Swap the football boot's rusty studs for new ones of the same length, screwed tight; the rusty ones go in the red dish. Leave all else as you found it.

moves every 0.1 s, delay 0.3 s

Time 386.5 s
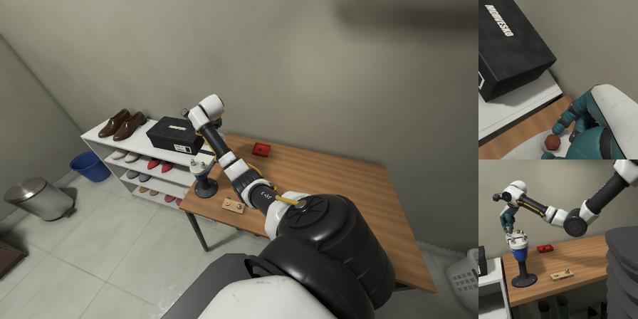C546 R466620410499600499492500600012t515527624i516567626m507543574r490540565l478540559e505609325 E453545

R500498498500507499500t500506498i501492497m500500498r500501499l501500499
Rt501511496i502487495m500500497r500500497l501500497
Rt501511496m500500497
Rt501513496i502486495m500500497r500500497
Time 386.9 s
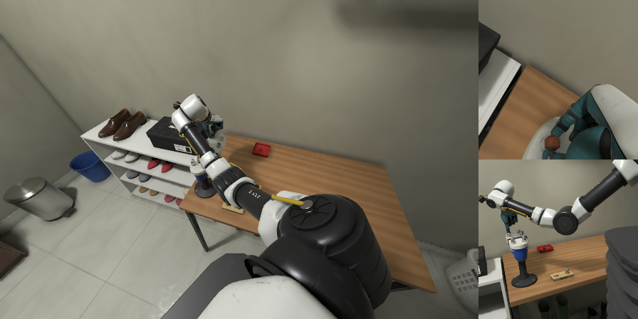C546 R466620410500600500543500590006t515532625i515561626m507544575r490540566l478540559e493604324 E453545

R500498498500486500500m500500497r500500497l501500498
R500498498500463500500m500500497l501500498
R501498498500446500500m500500497r500500497l500500498
R500498498500439500500i503485495m500500497r500500497l500500498
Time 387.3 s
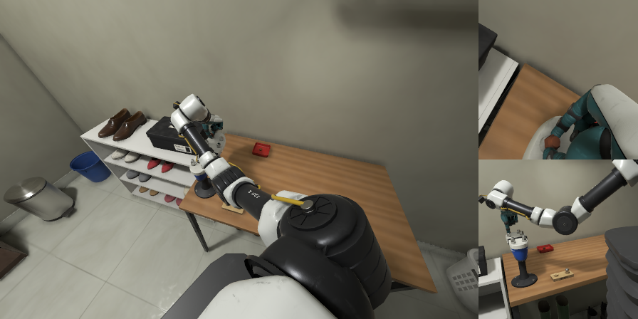C546 R466620410500600500543500590004t515533624i516560625m507544571r490540563l479540557e492604323 E453545

R500498498500439500500
R499498498500439500500m500500497r500501498l500501498
R499498498500439501500
R499498498499441501500m500500497l500501498
